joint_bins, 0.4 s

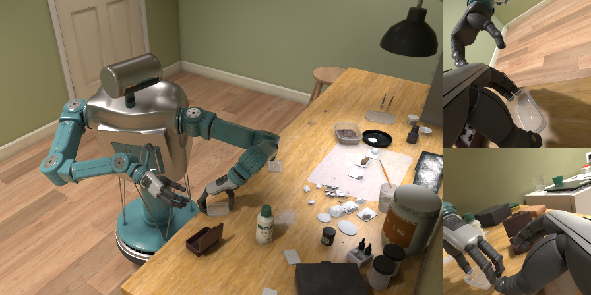R joints 99 -3 -72 90 -142 42 -78, 544 275 80, -18 86 -47, 95 28 15, 58, tips 15 10 124, 21 83 126, 4 83 125. L joints 95 74 -50 91 118 -94 -56, 526 384 25, 0 0 -100, -20 98 0, 67, tips 16 -6 124, 21 -87 125, 4 -88 125. Torso joints 68. Camera 1485 517 901, -83 -10 -55, -13 99 1

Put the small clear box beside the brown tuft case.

128 128 128 128 128 128 128 155 128 128 128 128 128 128 128 128 128 126 128 128 129 128 130 127 195 127 139 128 128 120 128 128 123 128 128
